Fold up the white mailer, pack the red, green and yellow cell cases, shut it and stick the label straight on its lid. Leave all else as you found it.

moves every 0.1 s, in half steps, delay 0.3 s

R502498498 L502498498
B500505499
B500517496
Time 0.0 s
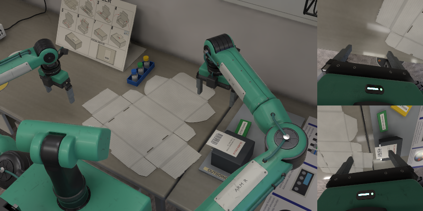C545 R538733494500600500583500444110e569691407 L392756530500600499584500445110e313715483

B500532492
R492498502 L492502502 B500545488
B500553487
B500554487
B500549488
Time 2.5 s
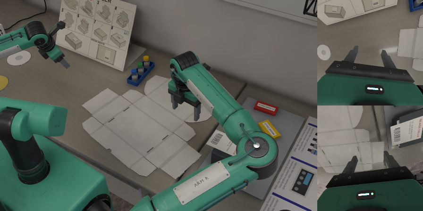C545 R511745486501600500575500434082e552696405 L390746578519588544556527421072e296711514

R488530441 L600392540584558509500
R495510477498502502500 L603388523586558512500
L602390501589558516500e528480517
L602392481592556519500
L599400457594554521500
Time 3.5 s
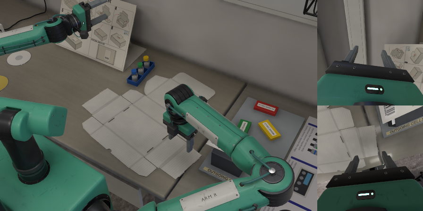C545 R506757465500600500570500429072e558701389 L442695587580497559484595526072e309702524

L548500396594540521500
L538516400590538520500
L528534402590540518500e533558520
Re500504502 L524548399594542519500e532542516
L512566403596546521500e532530514
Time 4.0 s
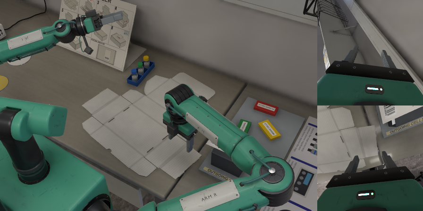C545 R506757465500600500571500429072e558701389 L459690561598485513493536593072e317714529

L502582414597546523500e525516511
L489598429595548523500e522508510
Re500500502 L477606441591552524500e522502510
L465612460590554528500e524498509
L453616479588556530500e520492508
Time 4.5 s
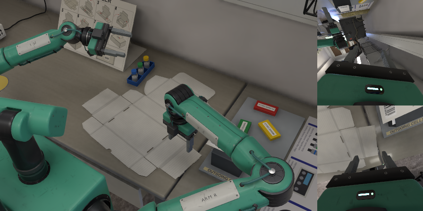C545 R506757465500600500571500429072e558702389 L463707537594514470533455583072e323724533

L438616499585558533500e516486507
L428610517582560538500e516482507
L416598536577562545500
L405584553574562550500
L394564569569562557500e515470505
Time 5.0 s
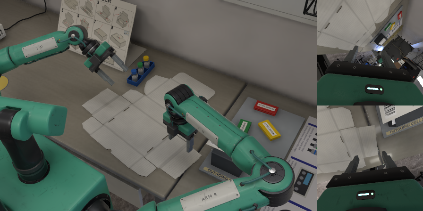C545 R506757465500600500571500429072e558701389 L451738531563568462574433502072e327722534

L388542581562560563500e517460505
L419520560543540548500e513472503
L464504524519516523500e509488502
hold
L500498498
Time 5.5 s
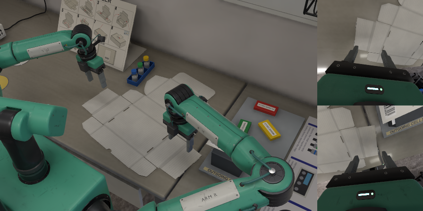C545 R506757465500600500571500429072e558702389 L424757548505600495573493432072e330716535

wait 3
R499498496 L501498496
hold
L499496496
hold
R500498498
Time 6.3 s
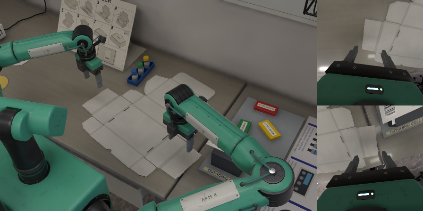C545 R506757465500600500571500429072e558702389 L422757550500600500571500429072e331714536

R502512500502500500500 L500508498
R504554501505500505500 L503536504497500496500
R507592503508500509500e511550485 L506562507494500493500
R509610502508500507500 L506572509492500493500
R506600501505500505500 L506572507494500493500
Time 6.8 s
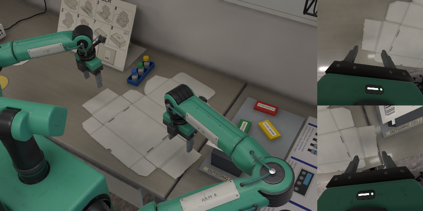C545 R506758465500600501571501429072e558702388 L422757549500600500571500429072e331714536

R500568498 L503572504
R500536498 L500566500500500498500
R500524498502500500500 L500548498
R500522498 L500532498e504508501
R500514498 L502524498e502500502
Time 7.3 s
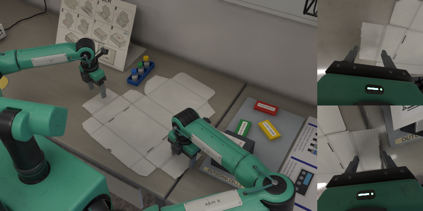C545 R507782466494600505570508429072e561715386 L423776552505600495571493429072e329722535

L502520500e504506501
L502514498e504508501
hold
hold
hold
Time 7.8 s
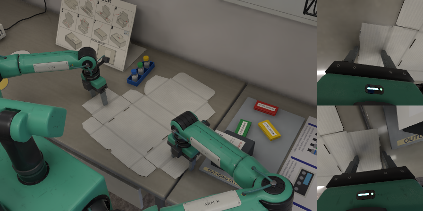C545 R507785466496600505571507429071e560716387 L423785552505600496571493429072e329724535

R493508506 L509508492
R486504511 L513504485
R484502513 L515502485
R488500509505500505500 L512498487494502493500
R491488506512500510500 L510488490489502488500
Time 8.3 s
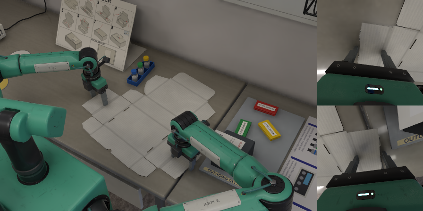C545 R507785466496600504571506429073e560716388 L423785552504600497571495430074e330724536

R491474506518500519500 L508474490482502481507
R489460506526498525500 L509460486477502476500
R487452507529498529506 L511452483474500473500
R484452512529500529500e507510445 L516452480471500471500
R479458517528500527500e505510454 L520458477471502471500
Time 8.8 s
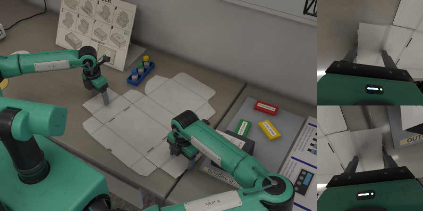C545 R506783468491599509570512429076e561717385 L424783551509599491570487430076e329725535

R470464525526500525500e502512473 L528466468474502475500
R462470535523498524500 L536472460477502478500
R453474540518498519500 L543478452482502483500
R452486543 L543490452
R455498540 L540502455
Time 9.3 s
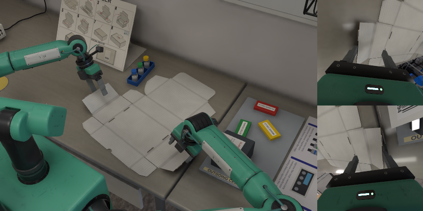C545 R504771469472592529564540435077e563718372 L426771549529592472565460435077e323724533

R465510530503500505500 L529512465
R494522501495500497500 L503522493501500504500
R523530473487500488500 L474532524511500512500
R538538457480500482500 L459538537518500519500e491492498
R536534456479502480500e500484492 L465536536519500521511
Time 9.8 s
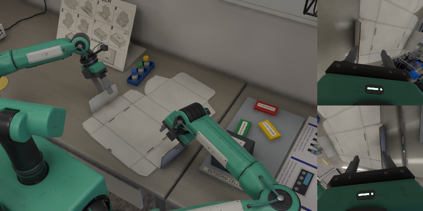C545 R496763478467588534562548438070e562717380 L435764540534588467562453437070e327724534

R511506463485516489500 L501506516511502522500
R485476468493530497503 L542474493503504524517
R469474478496538501500 L567474470499502525500
R460484492494538501500 L580494454499502523509
R451494502494538499500 L583506448499502523500
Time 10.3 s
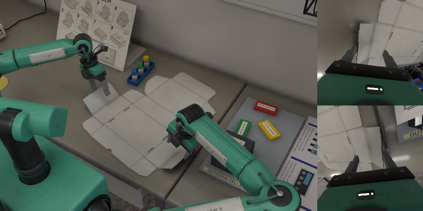C545 R503769469481596520565527429072e562713379 L429769548517596480568474432083e330721536

R446498505494538499504 L581510448497502523508
R446500507496538501500 L581514448496502521500
R446500507496538501500 L579524449498504521500e624500494
R446500507496538501500 L571542457499504523500e618506487
R444500508496538501503 L559554467498502521500
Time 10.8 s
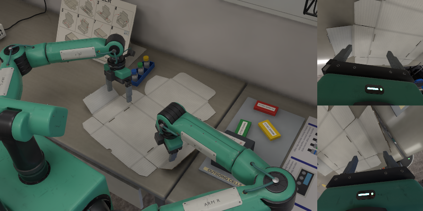C545 R492765467489597520536523409079e560708387 L449768538494597478571488431110e360718541

R446502507494538499500 L535540480499500513500
R447500509494538499500e469480566
R448502513496536501500e465484565
R448506515496536501503
R453510518494538501500
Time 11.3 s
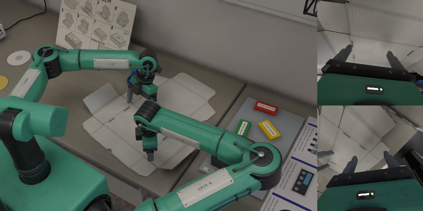C545 R478766470496598518501519402082e553704404 L467778528475594476571500429110e387721538

R456512522494538501500 L500500498
R456512524496538499500
R456514526496538499503
R457514528496538501500
R459516527496538501500
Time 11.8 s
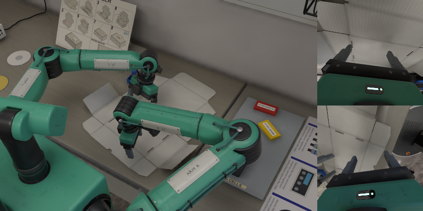C545 R465768475501599514467513406085e543701422 L467778528476594476571500429110e387720538

R459516527496536501500
R460514525496534501500
R474508514498522500500
R491502504500508500503
hold
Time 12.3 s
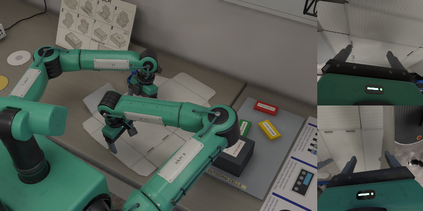C545 R453772482505600508437510423088e531702436 L466778528476594476571500429110e387720538

hold
hold
hold
R502528498 L504512497
R504552497e503526504 L505526497
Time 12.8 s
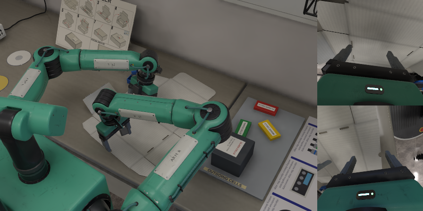C545 R450773485506600506429509430091e528703440 L466778528476594476571500429110e387720538

R504550497 L504530497
R502534498 L502524498
R500524498 L499520496
R500518498 L499518496
R500512498
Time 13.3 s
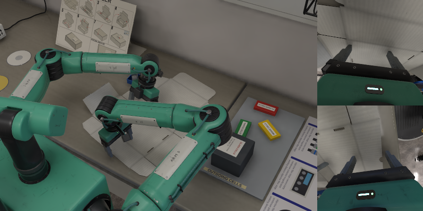C545 R451782485506600506429509430091e528706440 L467783528476594476571500429110e388723538

L500516498
hold
hold
R510508508
R515504515
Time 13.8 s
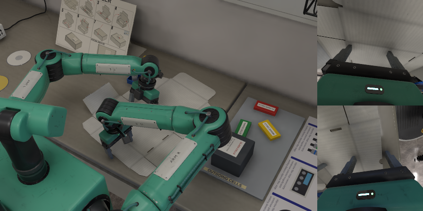C545 R450785485505600505429507430090e528709441 L467784528476594476571500429110e388724538

R517502515
R513498512505500495500
R508488507510500490500
R505474505517500484497
R505460505524500477500
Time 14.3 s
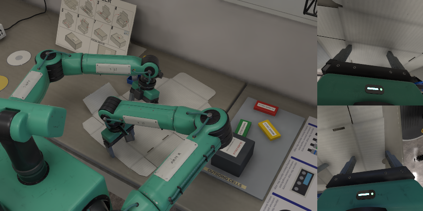C545 R452785486505600505429507430092e528709440 L467784528476594476571500429110e388724538

R508452507527500474500
R510452510527500474500 L500516498
R515454515527502474500 L502516500
R523458524524502477500
R529462533521500481475
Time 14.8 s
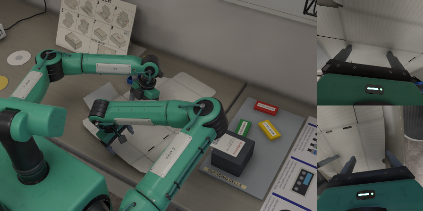C545 R453777487521596521433530432092e524700442 L468784528476594476571500430109e388724538

R536472537514500489500 L496514493
R535480531505500495468e510486488
R533496530e512496489
R528510527502500500490
R526522525
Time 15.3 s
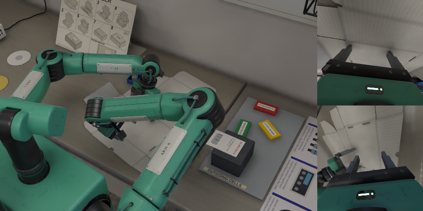C545 R460768494535587535439549438058e521690441 L468784529476594476571500430109e389724538

R525526523
R521528520
R517524515
R508512507500500500500
R502504502
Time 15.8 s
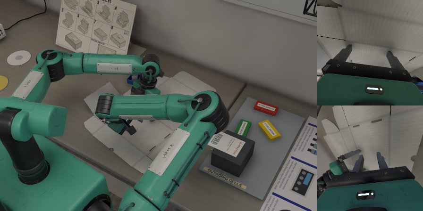C545 R467772501535587536439550439040e523692440 L468784529476594476571500430109e389724538

hold
R497494495498500500506
R481470475493496504500
R464446456486490509500
R466434454480482510500
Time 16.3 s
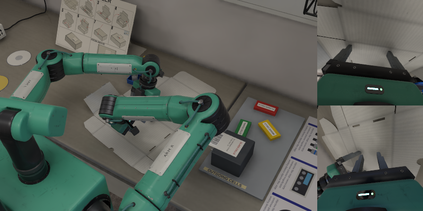C545 R469775503535587535439550439043e524694440 L468784529477594477571500430109e389724538

R477436458477476507492
R489452455478472505500
R493470446480470504482
R497484437482470504500
R500494431482470504488
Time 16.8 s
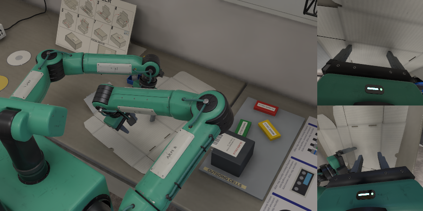C545 R462761493525593526446535423038e526688436 L468784529477594477571500430109e389724538

R506502429484470503500e534504466
R512510430486468503485
R518520431486468503500
R521532434488468501500
R524554448492468500500
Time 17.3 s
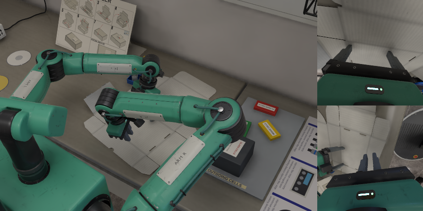C545 R462758475516597517470521407005e534687428 L468784529476594477571500430109e389724538

R525576462493470497500
R530588479497476495500e524550489
R535584493501480494500e522546487
R524552497e512528491
Re504512497
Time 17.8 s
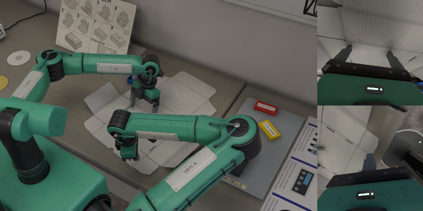C545 R468773462512598513499513401000e543696420 L468784529476594477571500430109e389724538

R500498500500500500500
hold
hold
hold
hold
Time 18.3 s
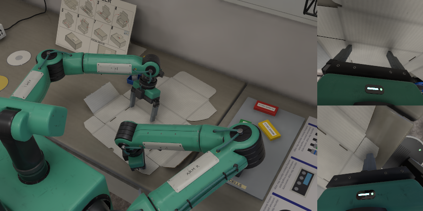C545 R472782461513598514506513401000e546702418 L468784529476594477571500430109e389724538

hold
R498500500
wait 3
R487482515500518502520
R474468532499536506538
R464468540500542508500
R464480540502544508529
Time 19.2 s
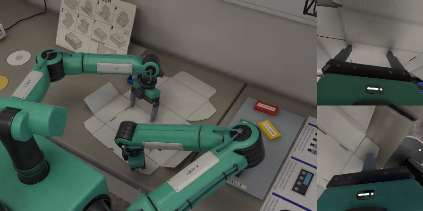C545 R472782462513598514504513401000e546702418 L468784529476594477571500430109e389724538

R462492545502544508500
R461500547502544510517e466506542
R459504547502542510500
R461506547502542508517
R461506547500542508500
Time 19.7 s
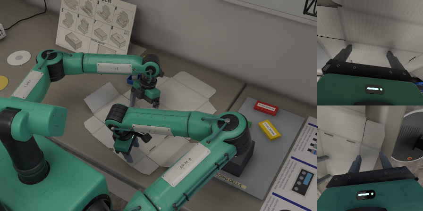C545 R462776473511599509464512407066e539701428 L468784529476594477571500430109e389724538

R464508544500540508500
R477524527501526506500
R492538510
R500536500
R502524498
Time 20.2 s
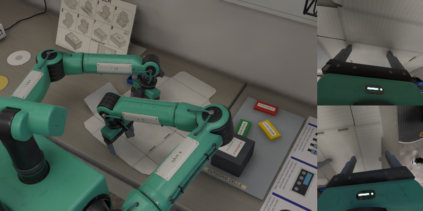C545 R452779486506600506431508428090e529705439 L468784529476594477571500430109e389724538

R500512498
R500510498
hold
hold
R507506505
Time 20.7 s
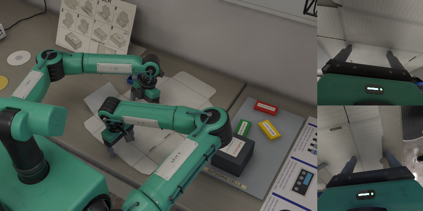C545 R452785486505600505430507429089e528709440 L468784529476594477571500430109e389724538

R513504512
R515504513
R515502511
R512498510507500494500
R510492508511500492500 L494516493
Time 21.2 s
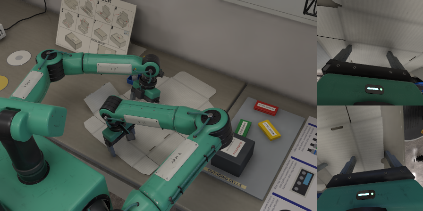C545 R453785487504600504430506429091e529710440 L468784529477594477571500430109e389724538

R510482508514500487507
R508474509517500484500 L494516493
R508464511522500479500
R511458512526500476500
R513458516527502474500
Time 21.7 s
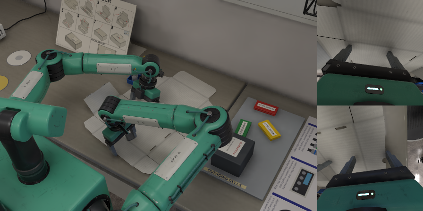C545 R454783488510599510431514429093e528707440 L468784529477594477571500430109e389724538

R518460519527502474500
R521462522524500479510
R521466520517500484500e487464497
R515480511510500490497
R505492503
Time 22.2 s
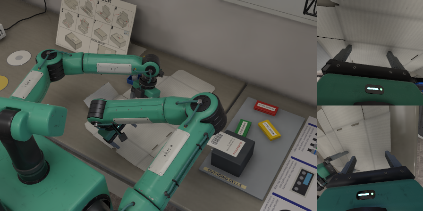C545 R457773491530591530437542435090e523695442 L468784529477594477571500430110e389724538

hold
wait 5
R502500498
hold
hold
hold
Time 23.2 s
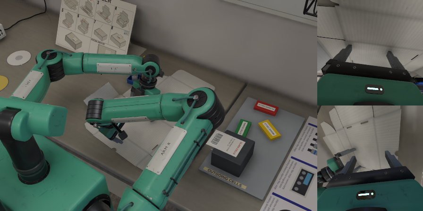C545 R459769494535587536440550438090e521690441 L468784529477594477571500430110e389724538

R478506474498500502500 L488514484498502502500
R456512448496502503500 L478514474
R446514438496502503500 L467514462498504502500
R444514440496500503500 L462514455498506502500
R447514442495500505500 L460514453
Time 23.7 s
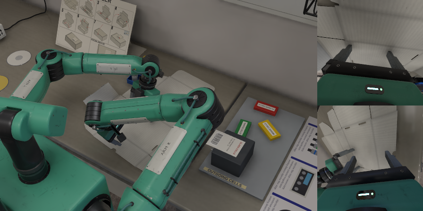C545 R456770490534587535439549438090e520691442 L468784528477594477571500429109e388724538

R449514441495500505500 L457514452496504503500
R448516439495500505500 L457514450496506503500
R451514443e462510524 L460514453
R468508466496502503500e477506515 L473514469
R489502488e493502504
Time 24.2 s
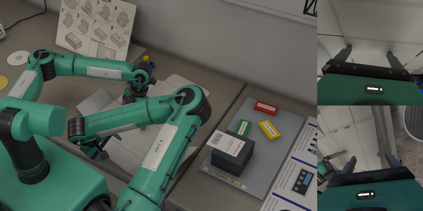C545 R442774474531590532437544436090e512693448 L459784518476594478568500426109e381724540

R502500498500500500500 L494514491
hold
B499500500
B491500500
B479500500
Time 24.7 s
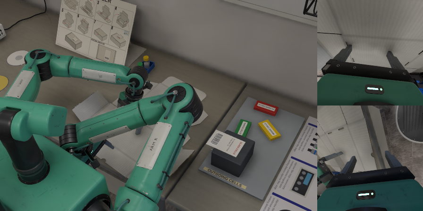C545 R437776468530590530436543436090e507695452 L455784514475594478567500426109e378724540

B473500500
B478500500
hold
hold
hold
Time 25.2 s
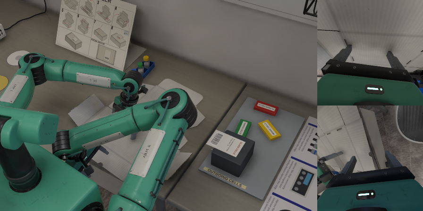C545 R431776461530590531436543436090e502694446 L450784506475594478567500426109e373724535

hold
hold
hold
hold
R537512521500490500500 L502482502500500500500
